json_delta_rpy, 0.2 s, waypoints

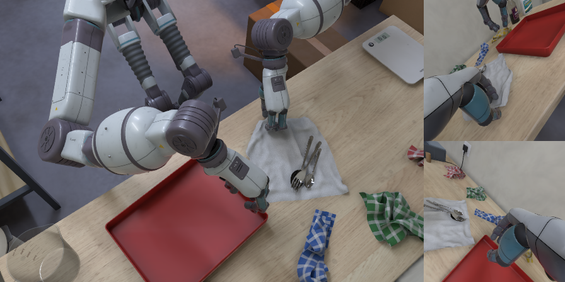R 844 -224 980, 0 1 -100, 93 38 0, 27, tips 22 34 153, 30 81 154, 6 82 154. L 673 15 878, 1 0 -100, -94 34 -1, 23, tips 21 -35 153, 30 -79 154, 6 -79 154. Base. Camera 1067 -472 1790, -41 29 -87, 58 81 0

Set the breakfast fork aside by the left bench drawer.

{"right": {"position": {"x": 0.1, "y": 0.1, "z": -0.1}, "grip": 0.23, "thumb": {"thumb_x": -0.4, "thumb_y": -0.5, "thumb_z": 0.3}, "index": {"index_x": 0.0, "index_y": 0.3, "index_z": 0.1}, "middle": {"middle_x": 0.0, "middle_y": -0.2, "middle_z": -0.1}}, "left": {"position": {"x": 0.2, "y": 0.0, "z": 0.4}, "grip": 0.25, "thumb": {"thumb_x": -0.2, "thumb_y": 1.8, "thumb_z": 0.2}, "index": {"index_x": -0.7, "index_y": -4.1, "index_z": 1.0}, "middle": {"middle_x": -0.1, "middle_y": -4.3, "middle_z": 0.7}}, "base": {"forward": -0.1, "left": 0.0, "turn_left": 0.0}}
